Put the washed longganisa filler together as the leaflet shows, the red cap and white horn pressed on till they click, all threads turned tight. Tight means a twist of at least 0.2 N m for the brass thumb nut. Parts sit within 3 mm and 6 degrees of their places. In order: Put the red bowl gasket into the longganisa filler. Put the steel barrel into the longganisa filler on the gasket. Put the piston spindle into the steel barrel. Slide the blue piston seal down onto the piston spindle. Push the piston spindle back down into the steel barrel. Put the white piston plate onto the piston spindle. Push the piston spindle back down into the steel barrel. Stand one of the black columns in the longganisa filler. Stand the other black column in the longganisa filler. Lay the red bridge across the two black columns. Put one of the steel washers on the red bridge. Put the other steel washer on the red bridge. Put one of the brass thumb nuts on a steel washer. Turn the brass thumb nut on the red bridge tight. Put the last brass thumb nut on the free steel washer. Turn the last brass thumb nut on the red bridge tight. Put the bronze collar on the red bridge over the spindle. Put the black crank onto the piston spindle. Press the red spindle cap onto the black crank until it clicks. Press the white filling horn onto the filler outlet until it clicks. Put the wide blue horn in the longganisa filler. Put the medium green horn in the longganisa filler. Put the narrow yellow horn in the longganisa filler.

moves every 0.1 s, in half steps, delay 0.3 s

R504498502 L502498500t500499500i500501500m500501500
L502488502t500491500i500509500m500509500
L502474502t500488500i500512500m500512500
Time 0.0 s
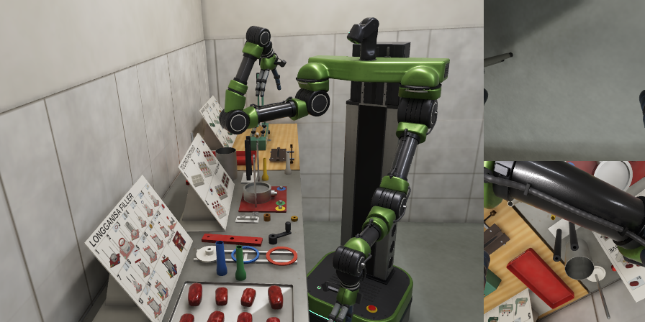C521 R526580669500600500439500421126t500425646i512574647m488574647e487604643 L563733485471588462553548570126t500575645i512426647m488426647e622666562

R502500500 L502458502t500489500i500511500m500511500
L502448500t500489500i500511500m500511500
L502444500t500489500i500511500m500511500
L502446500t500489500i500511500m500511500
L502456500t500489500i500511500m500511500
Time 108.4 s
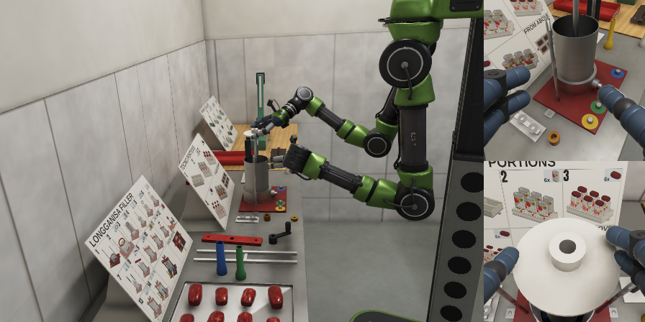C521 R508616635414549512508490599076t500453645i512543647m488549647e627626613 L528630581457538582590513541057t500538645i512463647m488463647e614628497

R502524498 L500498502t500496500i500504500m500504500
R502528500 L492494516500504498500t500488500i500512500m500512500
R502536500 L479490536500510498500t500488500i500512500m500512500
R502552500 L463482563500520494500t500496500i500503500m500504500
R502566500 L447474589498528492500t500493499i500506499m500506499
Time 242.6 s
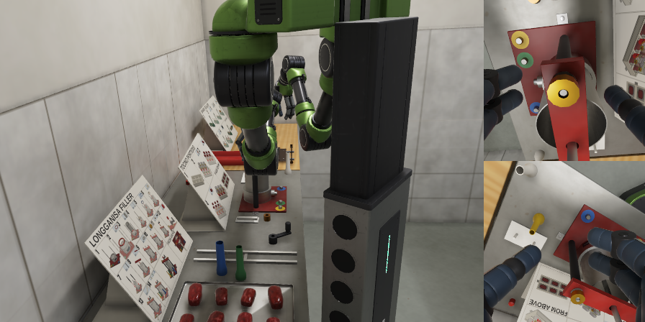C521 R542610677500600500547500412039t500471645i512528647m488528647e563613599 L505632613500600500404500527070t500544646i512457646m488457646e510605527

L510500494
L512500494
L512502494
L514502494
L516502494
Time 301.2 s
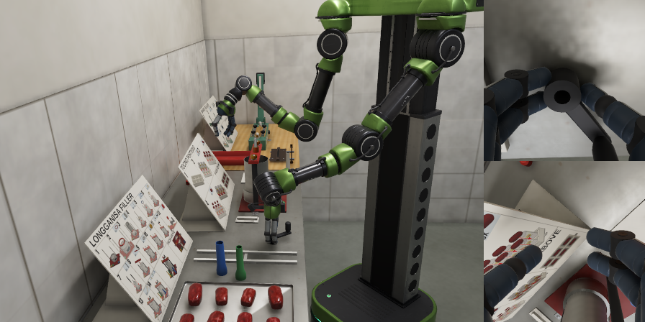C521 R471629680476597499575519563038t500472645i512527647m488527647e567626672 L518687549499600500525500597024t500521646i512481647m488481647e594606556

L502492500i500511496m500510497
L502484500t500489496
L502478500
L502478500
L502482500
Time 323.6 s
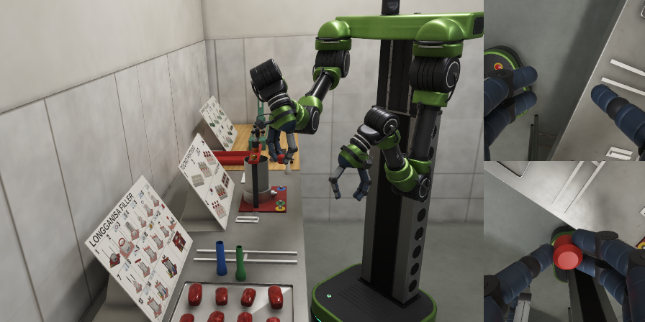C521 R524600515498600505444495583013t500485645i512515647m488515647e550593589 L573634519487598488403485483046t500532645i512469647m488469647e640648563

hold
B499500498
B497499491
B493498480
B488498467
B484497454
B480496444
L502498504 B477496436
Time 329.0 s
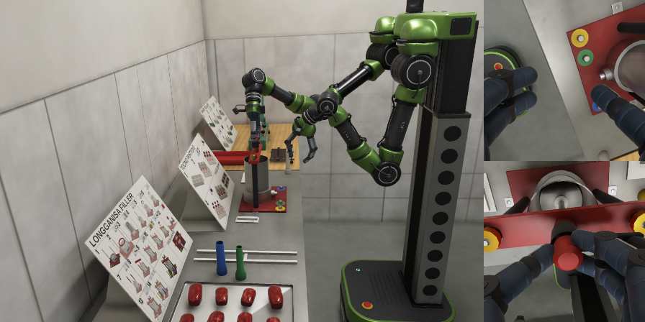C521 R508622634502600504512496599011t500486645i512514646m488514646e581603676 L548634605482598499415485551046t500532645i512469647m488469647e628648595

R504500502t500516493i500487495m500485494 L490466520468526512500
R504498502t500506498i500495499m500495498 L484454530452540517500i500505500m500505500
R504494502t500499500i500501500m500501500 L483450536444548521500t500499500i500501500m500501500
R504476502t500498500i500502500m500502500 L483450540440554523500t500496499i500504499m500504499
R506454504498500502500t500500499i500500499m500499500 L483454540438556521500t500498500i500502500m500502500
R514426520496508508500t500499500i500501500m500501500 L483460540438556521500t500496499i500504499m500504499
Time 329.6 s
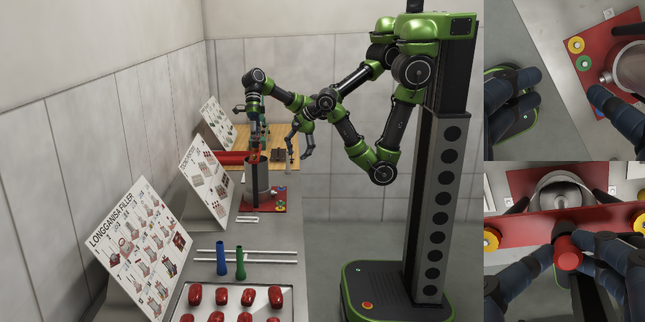C521 R507622634502600505512495599012t500485645i512514646m488514646e581603676 L546630607477597489422489561037t500527645i512473647m488473647e624647597

R527412546494518518500t500495500i500506500m500505500 L483464538438556521500t500500501i500501500m500501500
R551434585492530524500t500488500i500512500m500511500 L485470538438556521500t500497499i500503499m500503499
R570466619490538530500t500489500m500511500 L485472536438556521500t500501501i500499501m500499501
R584498641490540532500t500493500 L483476536438558519500
R592516651490540532500 L483478534438558519500
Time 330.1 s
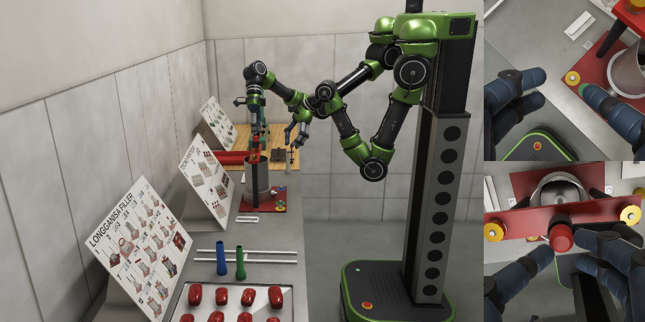C521 R509613636499600503515497599018t500482645i512517647m488517646e581603677 L542622614455581463450511586030t500524645i512477646m488477646e621646603

R594526651492538530500 L482482532438558517500
R592532651492538530500 L484484530438558517500
R590536649492538528500 L482486530438558517500
R588540649492536528500 L484488528438560517500
R586540647494534526500 L482488528438560515500
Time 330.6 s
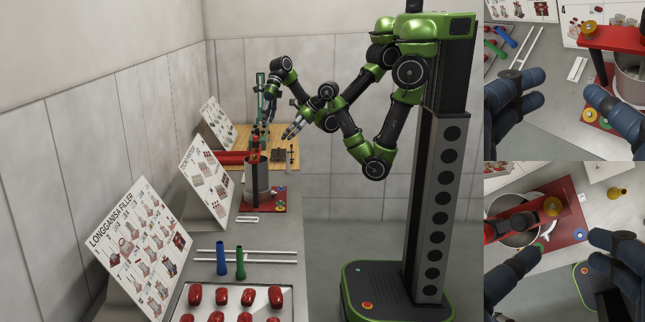C521 R524611665475597498541512590039t500472645i512528646m488528647e600629694 L537616621427553457484548586032t500525646i512476647m488476647e626647605

R580540641494532526500 L482490526438560515500
R570536621494528522500 L482490524438560513500
R558532601496524518500 L482492524440560513500
R549526579498518514500 L482494522440560513500
R539522561498514510500 L480494522440560513500
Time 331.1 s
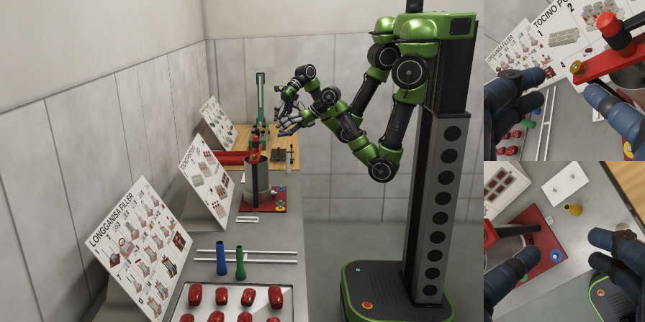C521 R539618691459591500556525579039t500472645i512528646m488528647e621642704 L533613626409531471506577564033t500525646i512476647m488476647e631648603

R527516540 L480494520438560511500
L480494520438560511500
L480494520438562509500
L480494520438562509500
L480492518440562509500
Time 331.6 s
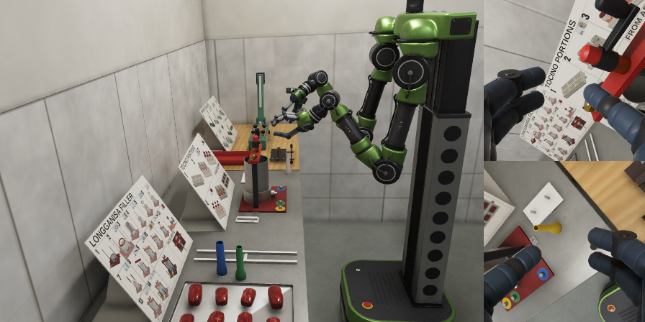C521 R548623707450587503562534571039t500472645i512528646m488528647e639648708 L529612631401516501516596522033t500525646i512476647m488476647e633649600

R502498498 L480492518440562507500
L480492518440562507500
L478492518438562507500
L478492518438562507500
L478492518438562505500
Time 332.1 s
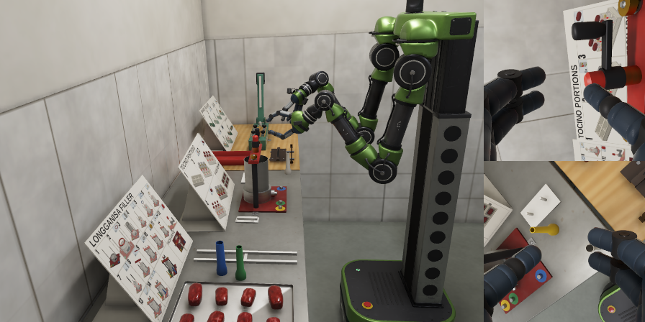C521 R548624708450587503563534570039t500472645i512528646m488528647e640648708 L524611636408518535509596475033t500525646i512476647m488476647e628648601

L480490518440562505500
L480490518440562503500
L480490518440562503500
L480488518438562503500
L480488518438562501500
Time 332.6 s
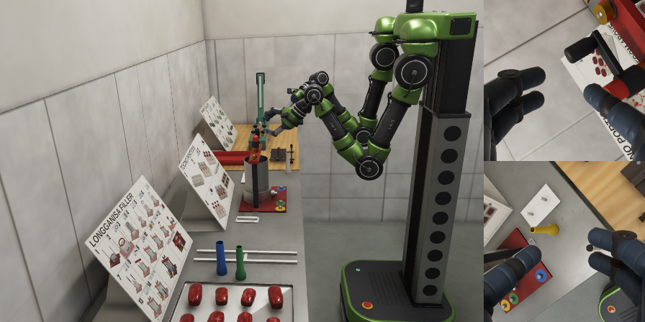C521 R548624708450587503563534570039t500472645i512528646m488528647e640648708 L519609641430537561484575436033t500525646i512476647m488476647e611643604

L482488520438562501500
L482488520440562499500
L482486518440564499500
L484486518440564499500
L484486518440564499500
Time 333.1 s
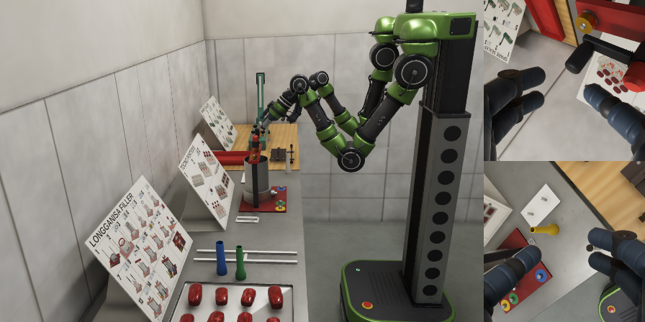C521 R548624708450587503563534570039t500472645i512528646m488528647e640648708 L516608644454561565456548424033t500525646i512476647m488476647e598636608

L486486518440562499500
L486486516440562499500
L488488516440562497500
L488488516440562495500
L490490514440562495500
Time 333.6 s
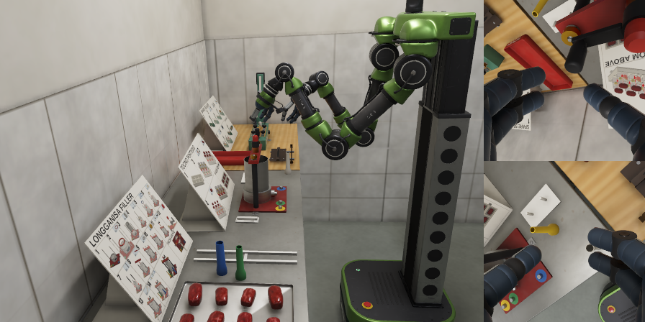C521 R548624708450587503563534570039t500472645i512528646m488528647e640648708 L512607648483587546422517439033t500525646i512476647m488476647e584623617

L494494512442560495500
L498508508452550497500
L500520506466536497500
L500522502
L502514500492510500500
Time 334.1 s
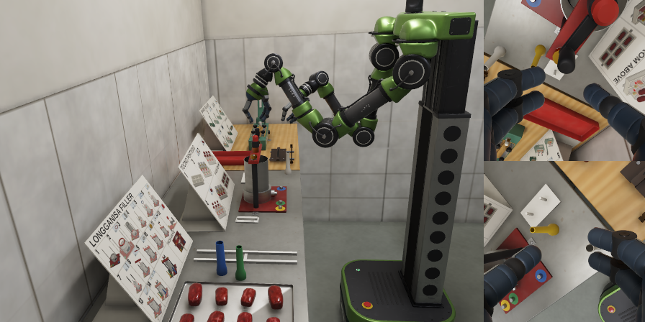C521 R548624708450587503563534570039t500472645i512528646m488528647e640648708 L510605650498599515405502470033t500525646i512476647m488476647e579616624

L502506498
hold
hold
L502498498
hold
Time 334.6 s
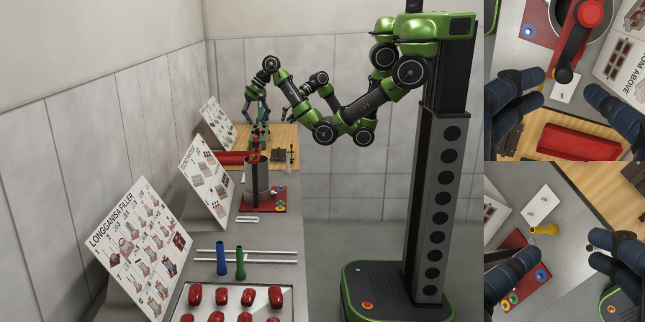C521 R548624708450587503563534570039t500472645i512528646m488528647e640648708 L510609650500600500401500485033t500525646i512476647m488476647e580616627

hold
L502498496
R500500496
L502498496
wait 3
L502512498500498500500
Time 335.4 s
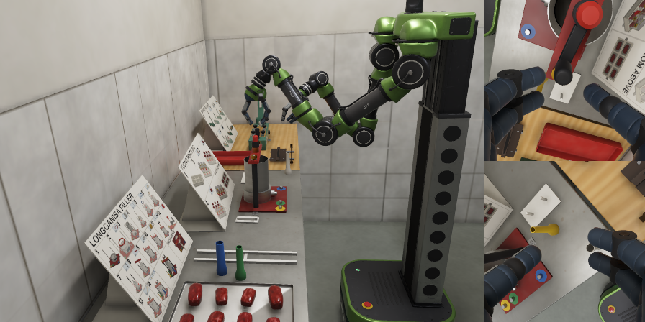C521 R548624708450587503563534570039t500472645i512528646m488528647e640648708 L510609650500600500401500486033t500525646i512476647m488476647e580616627

L502526498500496500500
L502536498
L502538498
L502536498
L502530498
L502522498
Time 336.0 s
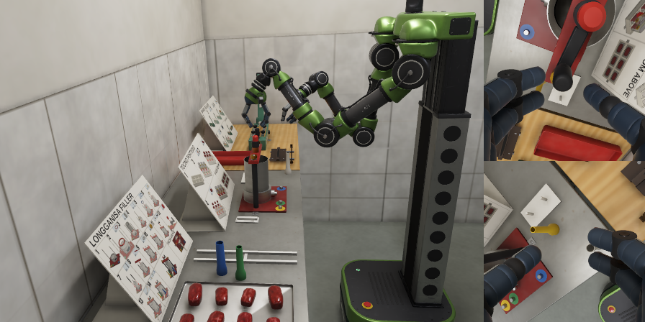C521 R548624708450587503563534570039t500472645i512528646m488528647e640648708 L510612650500600500401500484033t500525646i512476647m488476647e581618626

hold
hold
Lt500495500i500505500m500505500
Li500506500m500506500
Lt500495500i500506500
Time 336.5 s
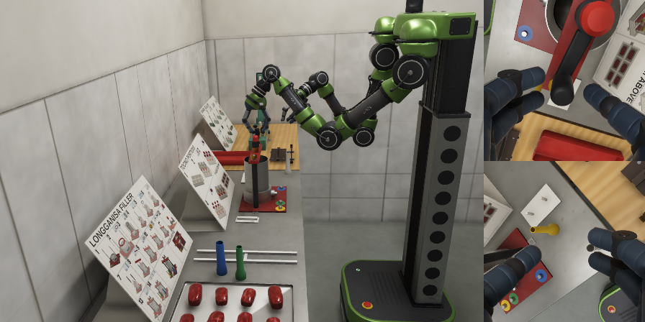C521 R548624708450587503563534570039t500472645i512528646m488528647e640648708 L510618650500600500401500484033t500525646i512476647m488476647e584621625

Lt500495500i500506500m500506500
Lt500495500i500506500m500506500
Lt500495500i500506500m500506500
Lt500495500i500506500m500506500
Lt500499500i500506500m500501500
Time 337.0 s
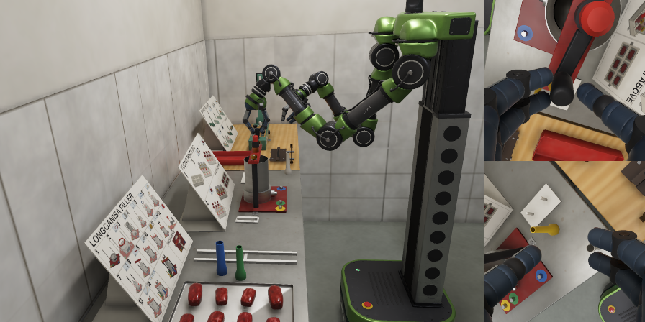C521 R548624708450587503563534570039t500472645i512528646m488528647e640648708 L510618650500600500401500484017t500518646i512484647m488483647e584621625

Li500507499m500501499
Lt500496498i500503498m500504498
L502498498500498500500t500494497m500505498
L498498500500492500500t500494498i500501499m500504499
L494498500500484500500i500502499
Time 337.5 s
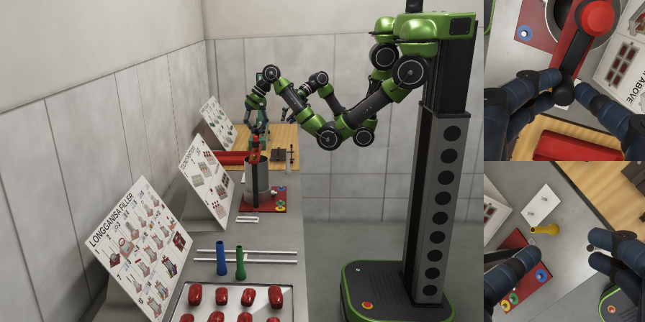C521 R548624708450587503563534570039t500472645i512528646m488528647e640648708 L510618650500600500401500484012t500517646i512489647m488486647e584621625

Lt500496499
Li500503499
hold
hold
R494518502492496484500 Lt500497499i500502499m500503499
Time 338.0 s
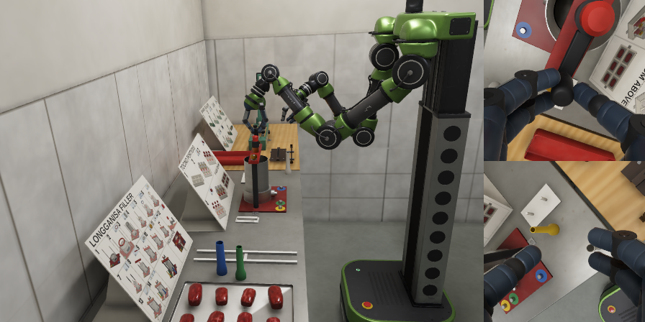C521 R548624708450587503563534570039t500472645i512528646m488528647e640648708 L509618650500600500403500477011t500515645i512488647m488486647e583620625

R486542508482494468500t500504499i500497499m500497499 L502496498t500499500i500501500m500501500
R476568516471490450500t500501500i500498500m500498500 L502480498t500501500i500499500m500499500
R472586524463488437500t500505499i500496499m500496499 L502462496500498500500
R468594530459486429500t500499501i500500501m500500501 L514450476500494502500t500502500i500498500m500498500
R467598534459486427500t500504500i500497500m500497500 L531452450500490506500t500503500i500497500m500497500
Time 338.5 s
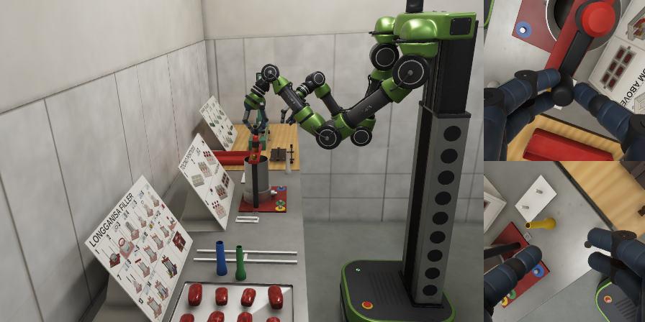C521 R547628708459591498565531570037t500473645i512527646m488527646e638647709 L509617650500600500403500477012t500516646i512488647m488486647e583620625

R466600531459486427500t500498501i500501501m500501501 L551476417500484508500t500508500i500490500m500492500
R466600527459484427500 L568506391502480510500t500515500i500483500m500485500
R466600521459486427500 L578528375502478510500t500512500
R468596514459486429500 L580540371502478512500i500490499m500491499
R476588502461488433500 L578544377500478510500
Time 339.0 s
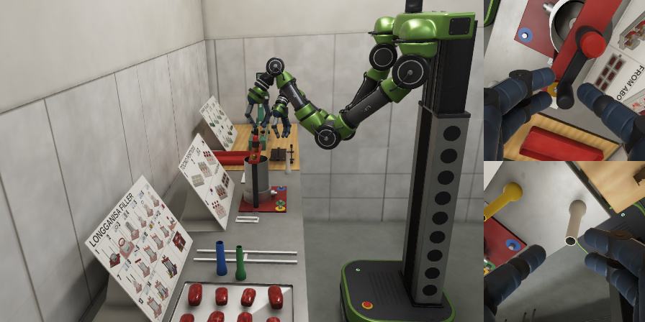C521 R541647714506595470570517569033t500475645i512525647m488525647e622642717 L513610642497600500404497471023t500521646i512482647m488481647e582619624

R486578492465488437500 L574544385500478510500
R498568482471490448500 L572544387500478510500m500499500
R514556474479492462500 L574546381500478510500
R522542472486496476500 L576550377500478510500
R520524480492498488500 L576550377500478510500
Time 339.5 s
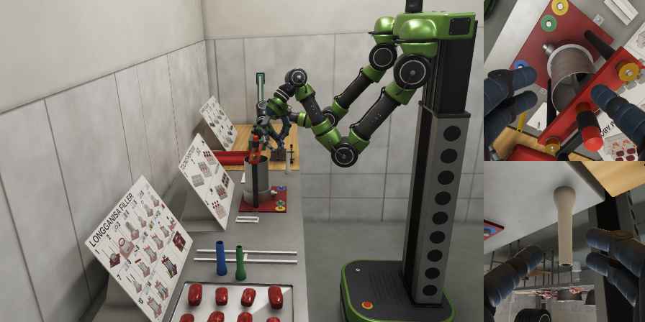C521 R536665715550570450568504573036t500473646i512526647m488526647e603629725 L528618619489599500410490457045t500532646i512469646m488469646e595634612

R512510488 L568548387500480510500
L555542403500482508500
L543536421500486506500
L535530437500490506500
L527522452500492504500
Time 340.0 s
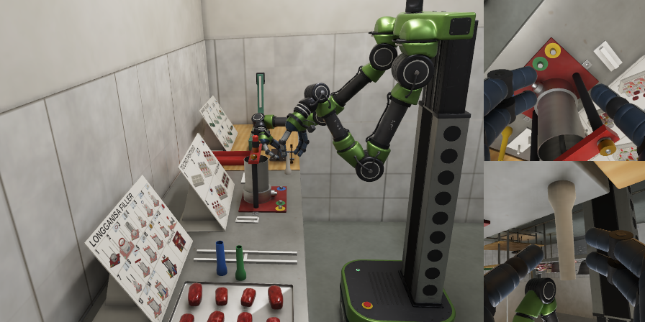C521 R539671711561557446566500575036t500473646i512526647m488526647e597624726 L542628594481598499419484444046t500532646i512469646m488469647e618646598

hold
L508506486
hold
L502500498
hold
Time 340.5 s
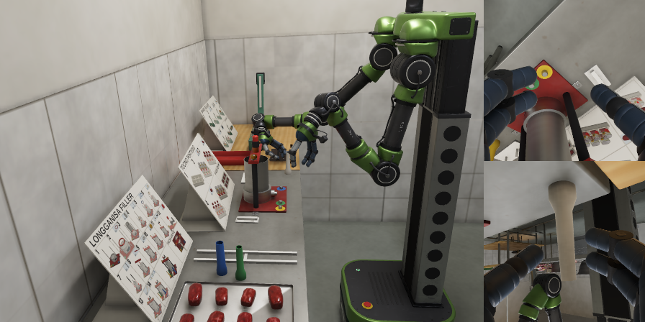C521 R539671711561558446566500575036t500473646i512526647m488526647e597624726 L547633585479598498422482439046t500532646i512469646m488469647e627648595

hold
R514508488
R526520478
R536530469500500498500
R541534465
R539530467
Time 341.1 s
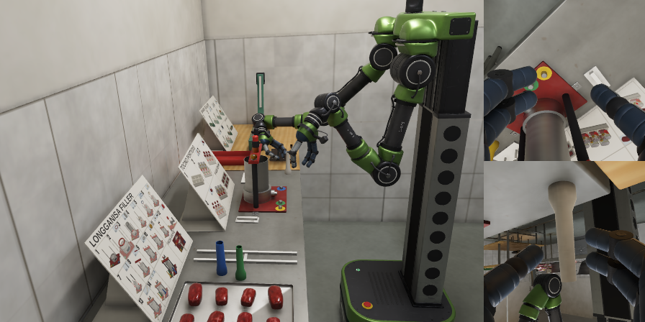C521 R540672710561558446566500575036t500473646i512526647m488526647e598626725 L547633585479598498423482439046t500532646i512469646m488469647e627648595

R532526472
hold
R512508492
hold
Rt500504500i500495500m500495500
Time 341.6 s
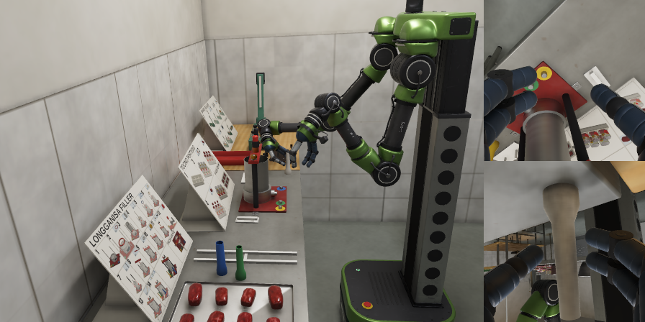C521 R547678704562557446566500575036t500473646i512526647m488526647e605632721 L547633585479598498423482439046t500532646i512469646m488469647e627648595

Rt500505500m500494500
Rt500505500i500494500
Rt500505500i500494500m500494500
Rt500505500i500494500m500494500
Rt500505500i500494500m500494500
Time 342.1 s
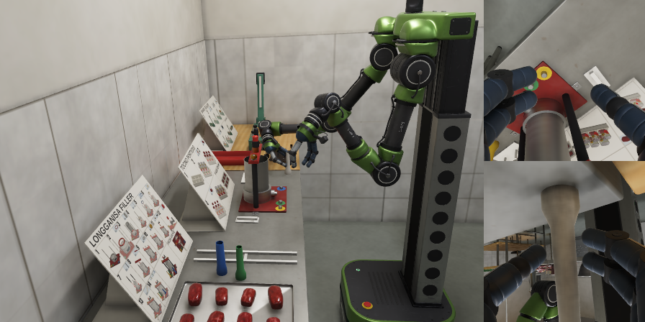C521 R547679704562557446566500575028t500477646i512522647m488522647e606632721 L547633585479598498423482439046t500532646i512469646m488469647e627648595

Rt500505500i500494500m500494500
Rt500505500i500494500m500494500
Rt500500499i500499500m500494500
Rt500505498i500495498m500496498
Rt500514494i500489495m500491495
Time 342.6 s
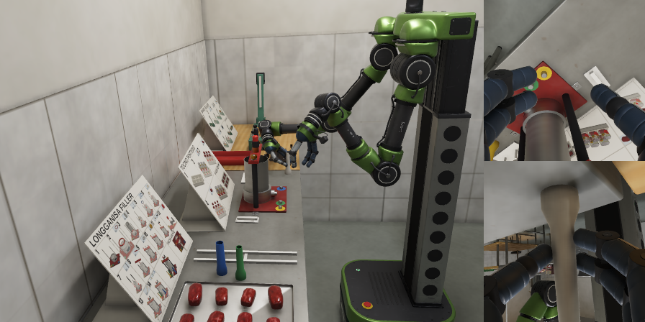C521 R547679704562557446566500575016t500482646i512516647m488514647e606632721 L547633585479598498423482439046t500532646i512469646m488469647e627648595

Rt500522491i500484493m500486493
R502496498t500522490i500483493m500485493
R502492498
R502486498i500482492
R502480500
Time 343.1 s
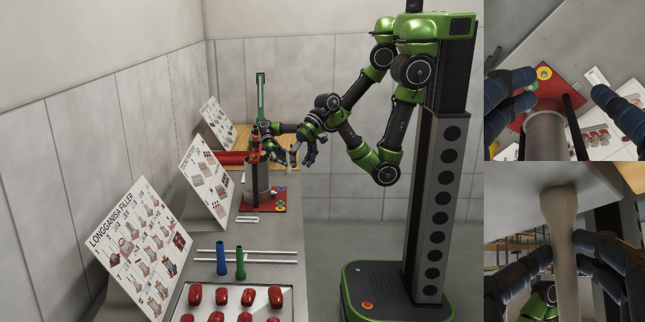C521 R547679704562557446566500575012t500484645i512514647m488512646e606632721 L547633585479598498423482439046t500532646i512469646m488469647e627648595

R502478500
hold
R502490500
hold
hold
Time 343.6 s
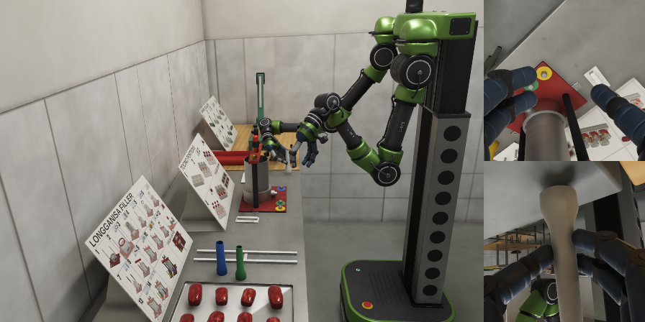C521 R547676704562557446566500575012t500485645i512514647m488512646e606633721 L547633585479598498423482439046t500532646i512469646m488469647e627648595

hold
R500488478506496512500
R501480452512492526500
R501468416521488544500
R502460388527484558500
R506458368531480566500
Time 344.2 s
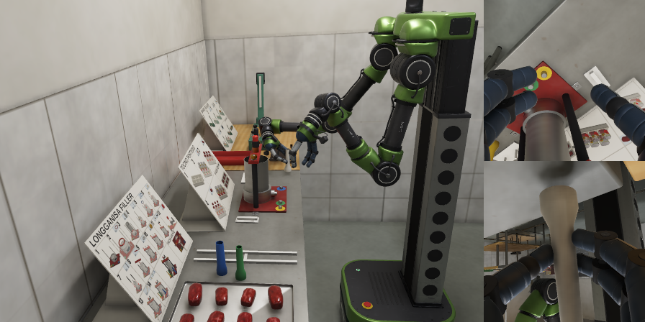C521 R547674702560561448565501576012t500485645i512514647m488512646e608634719 L547633585479598498423482439046t500532646i512469646m488469647e627648595

R510460360533478573500
R514470356533478573500
R518480354533478575500
R522494354533480575500
R524506356533480575500
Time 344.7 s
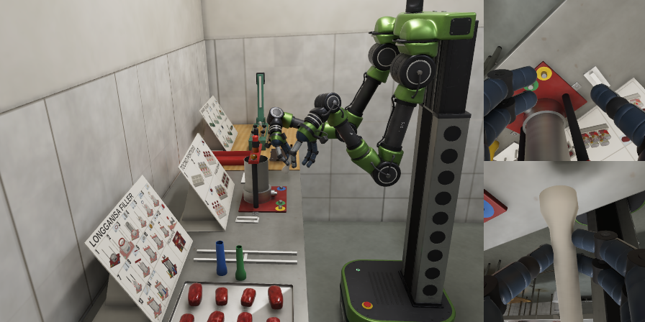C521 R547668678531590470552510585012t500485645i512514647m488512646e622643706 L547633585479598498423482439046t500532646i512469646m488469647e627648595

R524520360533480575500
R522534364533478575500
R518552372533478575500
R514564382533478573500
R506572400529480568500
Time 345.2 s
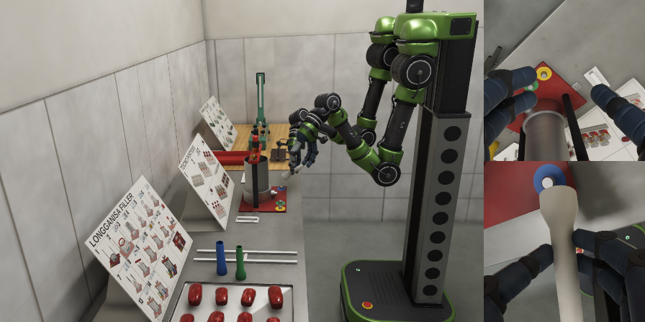C521 R549670653490599492535511593012t500485645i512514647m488512646e636647698 L547633585479598498423482439046t500532646i512469646m488469647e627648595

R495570422527480560500
R479554452519486546500
R466534475512490530500
R470516494
R482506500
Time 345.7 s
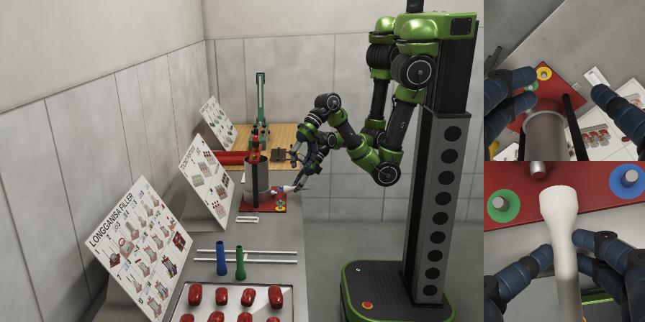C521 R550681632447584508519502598012t500485645i512514647m488512646e649649698 L547633585479598498423482439046t500532646i512469646m488469647e627648595

hold
R498500502500500502500
hold
hold
R500500502
